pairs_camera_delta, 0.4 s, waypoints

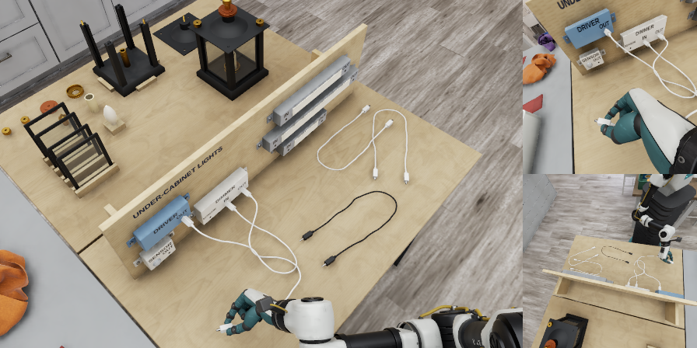R -68 333 953, -67 67 32, -25 -61 75, 2, tips 16 34 125, 16 57 126, 6 45 63, -10 43 56, -22 41 51. Base. Camera 1058, 0 -57 -82

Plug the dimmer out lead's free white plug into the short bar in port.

position x=+20 y=+2 z=-19 rotation rx=-12.4 ry=+7.1 rz=+9.8 grip=-2 thumb thumb_x=+1 thumb_y=+12 thumb_z=-4 index index_x=+2 index_y=-12 index_z=-4 middle middle_x=+0 middle_y=+0 middle_z=+0 ring ring_x=+0 ring_y=+0 ring_z=+0 little little_x=+0 little_y=+0 little_z=+0 | base forward=+0 left=+0 turn_left=+0.0
